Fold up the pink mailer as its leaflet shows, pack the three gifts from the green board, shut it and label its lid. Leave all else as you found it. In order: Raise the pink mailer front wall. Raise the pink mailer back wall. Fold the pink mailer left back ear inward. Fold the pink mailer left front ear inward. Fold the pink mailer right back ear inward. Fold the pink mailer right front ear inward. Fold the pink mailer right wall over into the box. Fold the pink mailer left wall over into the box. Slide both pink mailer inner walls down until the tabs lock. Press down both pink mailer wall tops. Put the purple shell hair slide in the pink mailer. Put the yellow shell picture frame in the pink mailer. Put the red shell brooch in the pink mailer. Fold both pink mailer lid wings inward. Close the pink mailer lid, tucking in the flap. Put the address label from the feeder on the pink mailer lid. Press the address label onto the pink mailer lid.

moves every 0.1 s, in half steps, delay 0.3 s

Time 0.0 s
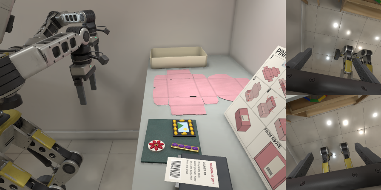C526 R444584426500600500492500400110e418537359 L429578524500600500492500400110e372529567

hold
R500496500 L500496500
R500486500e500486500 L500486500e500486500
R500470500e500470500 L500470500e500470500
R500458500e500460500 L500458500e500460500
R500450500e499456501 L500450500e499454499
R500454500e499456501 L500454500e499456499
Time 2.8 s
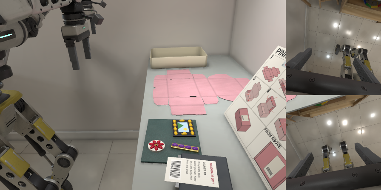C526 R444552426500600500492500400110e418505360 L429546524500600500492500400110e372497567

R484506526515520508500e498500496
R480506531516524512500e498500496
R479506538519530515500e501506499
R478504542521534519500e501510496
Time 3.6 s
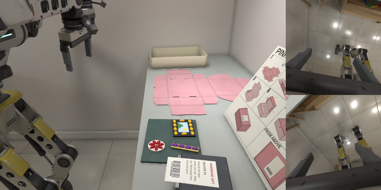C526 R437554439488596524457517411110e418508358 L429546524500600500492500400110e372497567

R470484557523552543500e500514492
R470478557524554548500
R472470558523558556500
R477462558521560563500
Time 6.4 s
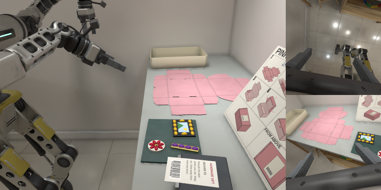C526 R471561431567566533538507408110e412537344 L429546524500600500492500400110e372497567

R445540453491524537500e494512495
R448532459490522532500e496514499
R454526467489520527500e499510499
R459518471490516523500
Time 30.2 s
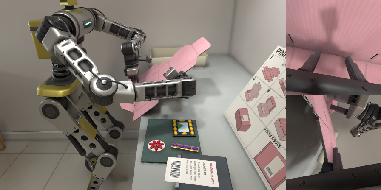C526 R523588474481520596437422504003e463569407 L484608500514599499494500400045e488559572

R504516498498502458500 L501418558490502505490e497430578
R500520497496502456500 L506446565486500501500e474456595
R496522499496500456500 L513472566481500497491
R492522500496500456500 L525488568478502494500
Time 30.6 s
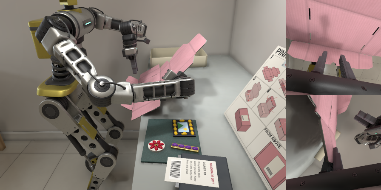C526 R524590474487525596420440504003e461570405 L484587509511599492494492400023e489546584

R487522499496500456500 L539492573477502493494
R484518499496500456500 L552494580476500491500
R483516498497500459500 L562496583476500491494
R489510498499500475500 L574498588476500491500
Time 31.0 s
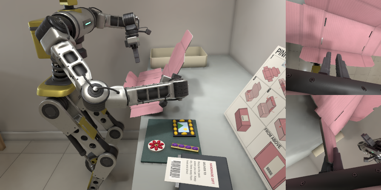C526 R522595474496529596406468506003e455573402 L489582525515596476492477403006e473543608

L575498587477500490500
R500502500 L548498557485500492500
hold
L503500500
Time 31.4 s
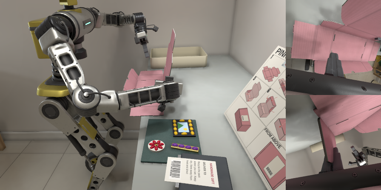C526 R520597474502530595401486506003e450575400 L504582543522588459490460409000e450538625

hold
hold
R503502500 B499500500
R508502500 B497500500
R514500499 L499500499 B494500500
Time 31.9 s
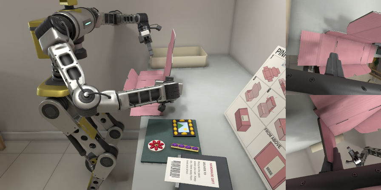C526 R520597474501530595401485506003e450575400 L506582546523587457489458410000e448537626

R517498499 B491500500
R520500499 B490500500
R523500499 B488500500
R528502499 B487500500
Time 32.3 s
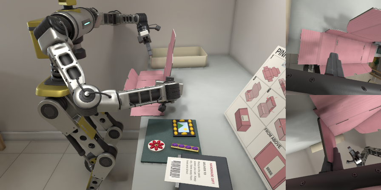C526 R520597474501530595401485506003e450575402 L504582546523587457489458410000e446537626

R528500499 B486500500
R531500498 B485500500
R531500498 B485500500
R531500498 B485500500
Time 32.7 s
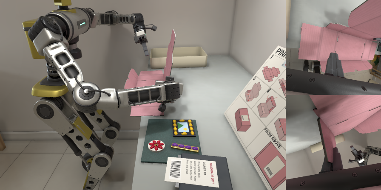C526 R520597474501530595401485506003e449574406 L498582546523587457489458410000e440537626

R528502499 B485500500
R528502499 B486500500
R524500500 B488500500
R521500500 B490500500
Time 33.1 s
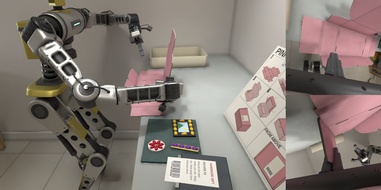C526 R520597474501530595401485506003e448572410 L491582547523587457489458410000e434537627

R517500499 B491500500
R514502499 B493500500
R508502500 B496500500
hold
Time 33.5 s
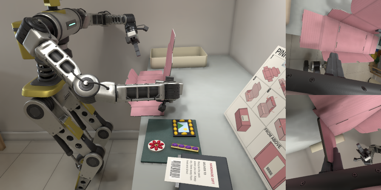C526 R520597474501531595401486506003e448570414 L486582547523587457489458410000e429537627

hold
hold
hold
R500500500500500500500 L542508498492502500500
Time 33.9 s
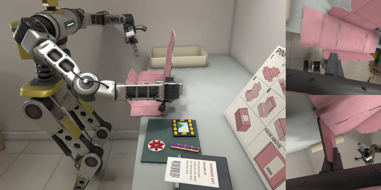C526 R520597474501531595401485506003e448570415 L485582547523587457489458410000e428537627

L585514493486502501500
L599520492483502501500
L596522492480502501500
L595524494480502501500
L596526492482504499500
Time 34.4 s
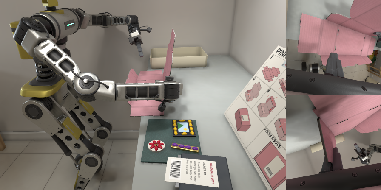C526 R520597474501530595401485506003e448570415 L497584546522584451488452413000e435542623

L596528492480504498500
L592530491479502500500
L570536488480502501500
L543540482483502501500
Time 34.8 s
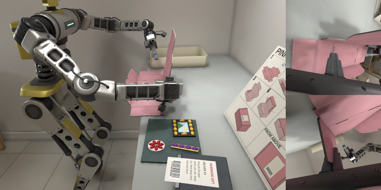C526 R520597474501530595401485506003e448570415 L521590545519575437486438423000e446550613

L517546472490500499500e513520474
L496544466499498499500e501514490
L472524480510496495500
L452504497521494492500
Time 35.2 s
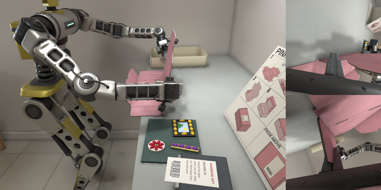C526 R520597474501530595401485506003e448570415 L531597542518567428486429431000e453556603

L442494504532492491500
L443494500541492491500
L448494488543492491500
L454494477542492492500
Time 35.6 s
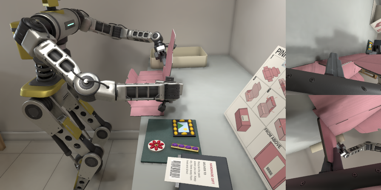C526 R520597474500531595401485505003e448570416 L524602538523573436485438423000e448554610

L461496465542490492500
L471498458541490491500
L481498453539490487500
L491498451537492483500
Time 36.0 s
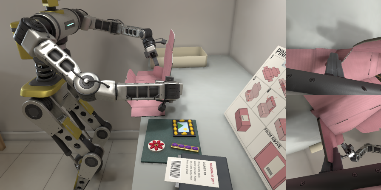C526 R519597474500531595401485505003e448569416 L512600534533589468488470405000e451549609

L504500447527494482500
L516502444513496482500
L530506449505498486500
L538506459501500490500
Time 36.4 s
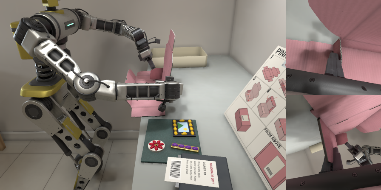C526 R520597474500531595401485505003e448569415 L510600525544590492492495400000e462550595

L526504477500500494500
L506500497
L481490518500500506500
L465480536501500514500
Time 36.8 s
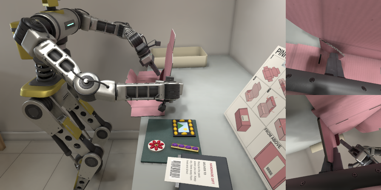C526 R520597474501531595401485506003e448570415 L516601515552585497494500400000e466552585

L470464545501500520500e492468539
L480454546501498525510
L478458536499490528509
L462470527497478530540
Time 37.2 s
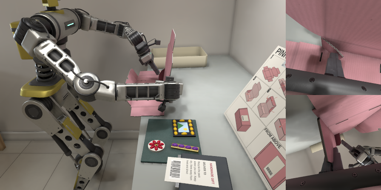C526 R520597474501531595401485506003e448570415 L511598519547588497494500400000e465549591

L430482520497466530540
L399490516494458530540
L385496514494452530540e487510518
L389502513494452530540e484512521
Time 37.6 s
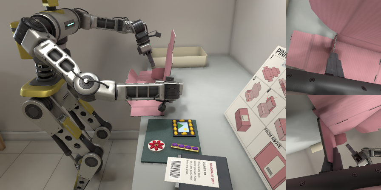C526 R520597474501531595401485506003e448569416 L504589527527596500506498400003e464545595

L413520507494456524533
L443542503497464519500
L472560501499480510500
L494564500500498503488
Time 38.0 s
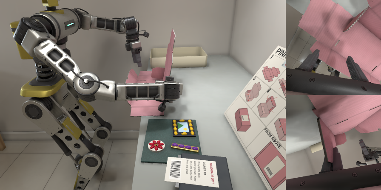C526 R520597474501531595401485506003e448570416 L481589530506600501539498408091e460549599

L511542499500524500500
L521516498500550500491
L527500497500560500500
L527500497499562501491
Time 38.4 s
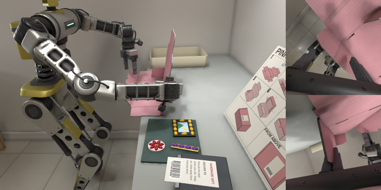C526 R520597474501531595401485506003e448570415 L476601530500600500548500412079e458554599

L524500495499562501500
L521502489500562500487
L518502484499562499500e515486487
L515500481499562499487
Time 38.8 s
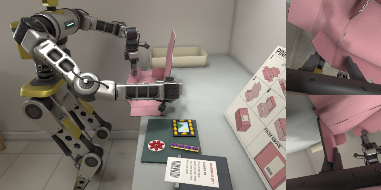C526 R520597474501530595401485506003e448570415 L481602529500600500506500400065e460552597

L509500481500562500500
L503500481500562500490
L498500482500562500500
L496500483500562500486
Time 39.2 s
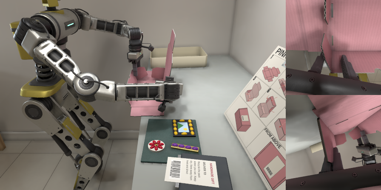C526 R520597474501530595401485506003e448570415 L485602526500600500460500408040e463550594

L495500482500562500500
L494500483500556500500
L495498490500534500500
L499498499500508500515
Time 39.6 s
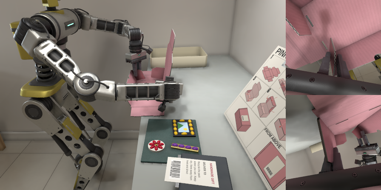C526 R520597474501531595401485506003e448570415 L484602522500600500423500437016e465549591

L503492508499474501500
L505486515499446501523
L505476518500434500500e495490514
L504468520500434500512
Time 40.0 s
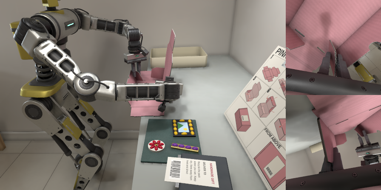C526 R520597474500530595401485505003e448570415 L484602521500600501413500451032e465548591

L501452520500434500500
L497446519500438500500
L498464511500460500500
L500488503
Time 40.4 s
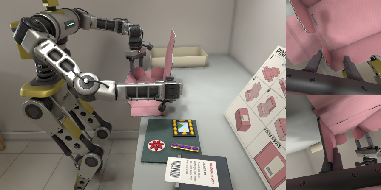C526 R520597474501531595401485506003e448569416 L485596525499600500446500416056e464546594

hold
hold
hold
hold
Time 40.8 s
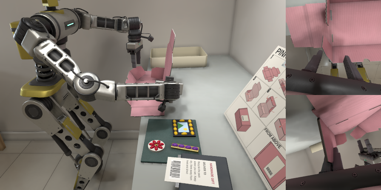C526 R520597474501531595401485506003e448570416 L484589527500600500468500405056e464545595

hold
L499502499
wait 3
L498502511496488475506
L494504522492476449508
L494506522490472440500
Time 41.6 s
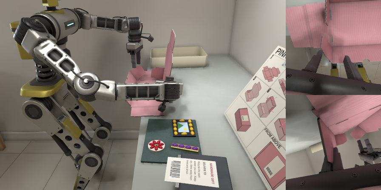C526 R520597474501531595401485506003e448569416 L484589527500600500467500406056e464545595

L499508516489472441500
L509520508489478452500
L521536503493484464490
L535558497495490479500
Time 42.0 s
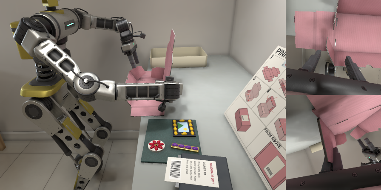C526 R520597474501530595401485506003e448570416 L483590530535594497484503401064e457548604

L546572493498496493479e495524493
R497500500500500492500 L546562493
R493500502499500483500 L542544489500502500493
R492500500499500480500 L540526488
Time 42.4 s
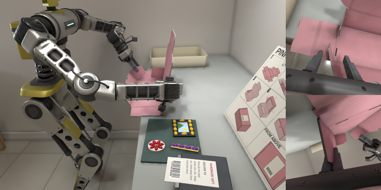C526 R520597474501530595401485506003e448569416 L489600530556583497495500400043e454554604

R492500500499500483500 L543514491500500500494
R494500500 L545508492
R497504500500500497500 L542508492500500500484
L528508493
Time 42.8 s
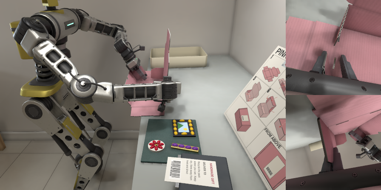C526 R518596474504531595400496506003e445571413 L498608528556583497494500400030e456556600

R500506500 L511506497500500497486
L500504497
L499504499500500500500
hold
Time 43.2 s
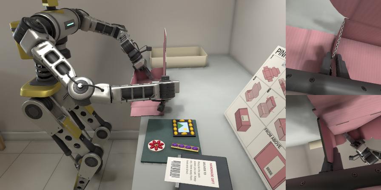C526 R518596474505531595400498506003e444572412 L506609527555583497495500400003e457556598

hold
R499504501499500499519
hold
hold
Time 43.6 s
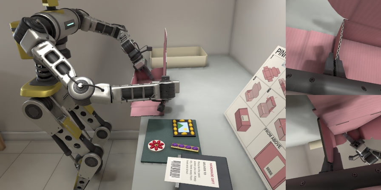C526 R518596474505531595400498506003e444572412 L506609527555583497494500400002e457556598

hold
R501496490
R499484453
R497472414498498496497
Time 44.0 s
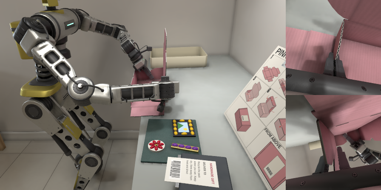C526 R518597474505531595400498506022e444572412 L506609527556583497494500400002e457556598

R498472401492490476500
R501478409484480455491
R508486432476472440500
R516494452471468433496
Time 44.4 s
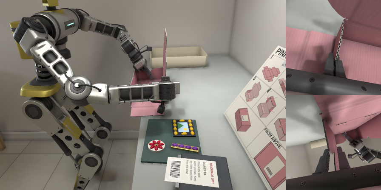C526 R517592459505533594400506503019e443568406 L506609527556583497494500400002e457556598

R523508472471466431500
R529520486470466429495
R528528493470466429500
R524530497470466429500e497500494
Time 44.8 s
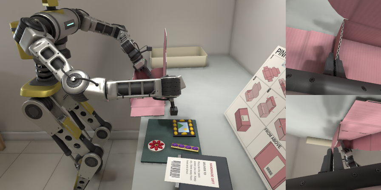C526 R520590448504547588413545480005e446562405 L506609527556583497494500400002e457556598

R515530508471468431500e481510485
R504528522473468432500e468522482
R495528547474470433500
R489526563474472439500
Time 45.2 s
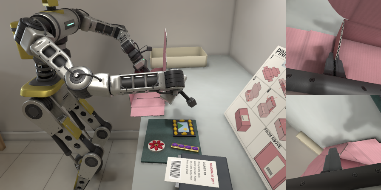C526 R525596447512562578455573448000e446562404 L506609527556583497494500400002e457556598

R470512543475484462500
R451500515474498484500
R444498506467508495500
R445496510459510498500
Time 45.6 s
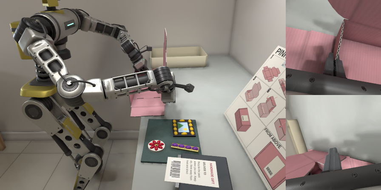C526 R523602457527568569504571429000e437568400 L506609527556583497494500400002e457556598

R451496521456508498500
R459496530457508496500
R468498538457508496500
R477498544457510496500
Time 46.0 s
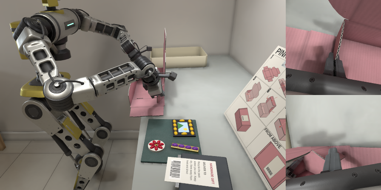C526 R510601459534584543503544410000e433564394 L506609526556583496493499400002e457556598

R488498549460510493500
R498498550464508489500
R510500552472506486500
R522502553482504484500
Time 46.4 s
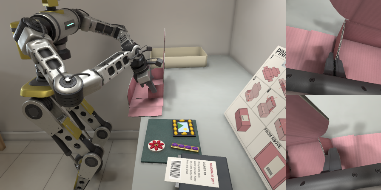C526 R505600467539591515498518402000e443565404 L505609526556583496493500400002e457556598

R536504546492502485500
R544504535498500490500
R529502518500500494500
R507500504501500499500
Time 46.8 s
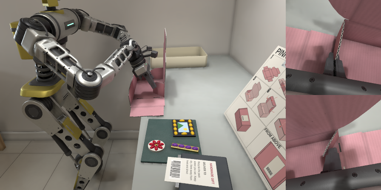C526 R508600478550587497494500400000e451566417 L505609527556583497495500400002e457556598

R478492486502500507500e496492480
R459482471501500514500e491486468
R464468462501500520500
R475458459503500524500
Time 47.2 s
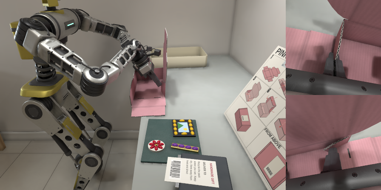C526 R512601481552585497494500400000e453566418 L505609527556583497495500400002e457557598

R475462459501500525500
R465472461501500525500
R437482462501500528500e488478462
R410490465501500528500e482462446
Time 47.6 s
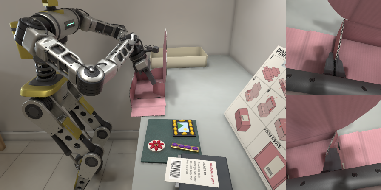C526 R505593473539592498494500400000e452561412 L505609527556583497495500400002e457556598

R396494468501500528500e479452440
R392502473501500528500e474450442
R404520478501500528500e474468455
R426540484501500525500e473494470
